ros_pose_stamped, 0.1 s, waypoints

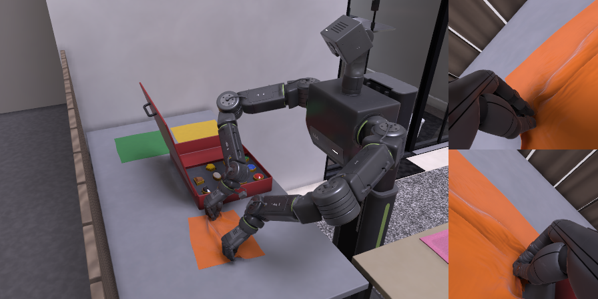R 516 -93 13, 1 0 -100, 100 -8 1, 0, tips 11 37 104, 15 42 105, 4 36 105, -11 38 102, -23 39 92. L 527 99 13, 1 1 -100, -100 7 -1, 0, tips 13 -33 104, 17 -43 106, 4 -41 106, -11 -39 102, -23 -40 92. Base. Camera 876 946 951, -31 -80 -51, -93 37 -2
right_pose: {position: {x: 0.5159, y: -0.0927, z: 0.0126}, orientation: {x: 0.734, y: 0.679, z: 0.005, w: 0.003}}
right_gripper: {position: 0.0000}
right_thumb: {thumb_x: 0.0113, thumb_y: 0.0370, thumb_z: 0.1042}
right_index: {index_x: 0.0148, index_y: 0.0422, index_z: 0.1052}
right_middle: {middle_x: 0.0038, middle_y: 0.0364, middle_z: 0.1046}
right_ring: {ring_x: -0.0108, ring_y: 0.0382, ring_z: 0.1024}
right_little: {little_x: -0.0227, little_y: 0.0393, little_z: 0.0918}
left_pose: {position: {x: 0.5269, y: 0.0991, z: 0.0134}, orientation: {x: -0.681, y: 0.732, z: -0.001, w: 0.005}}
left_gripper: {position: 0.0000}
left_thumb: {thumb_x: 0.0131, thumb_y: -0.0332, thumb_z: 0.1044}
left_index: {index_x: 0.0172, index_y: -0.0431, index_z: 0.1055}
left_middle: {middle_x: 0.0038, middle_y: -0.0409, middle_z: 0.1059}
left_ring: {ring_x: -0.0109, ring_y: -0.0385, ring_z: 0.1018}
left_little: {little_x: -0.0228, little_y: -0.0398, little_z: 0.0918}
base: {forward: 0.0000, left: 0.0000, turn_left: 0.000}

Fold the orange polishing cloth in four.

right_pose: {position: {x: 0.5158, y: -0.0928, z: 0.0297}, orientation: {x: 0.734, y: 0.679, z: 0.005, w: 0.003}}
right_gripper: {position: 0.0009}
right_thumb: {thumb_x: 0.0159, thumb_y: 0.0592, thumb_z: 0.0937}
right_index: {index_x: 0.0165, index_y: 0.0289, index_z: 0.0998}
right_middle: {middle_x: 0.0042, middle_y: 0.0318, middle_z: 0.1019}
right_ring: {ring_x: -0.0108, ring_y: 0.0393, ring_z: 0.1017}
right_little: {little_x: -0.0226, little_y: 0.0393, little_z: 0.0918}
left_pose: {position: {x: 0.5276, y: 0.0986, z: 0.0297}, orientation: {x: -0.681, y: 0.732, z: -0.001, w: 0.005}}
left_gripper: {position: 0.0008}
left_thumb: {thumb_x: 0.0156, thumb_y: -0.0563, thumb_z: 0.0940}
left_index: {index_x: 0.0162, index_y: -0.0300, index_z: 0.0996}
left_middle: {middle_x: 0.0042, middle_y: -0.0330, middle_z: 0.1016}
left_ring: {ring_x: -0.0109, ring_y: -0.0384, ring_z: 0.1017}
left_little: {little_x: -0.0227, little_y: -0.0398, little_z: 0.0918}
base: {forward: 0.0009, left: 0.0010, turn_left: 0.001}
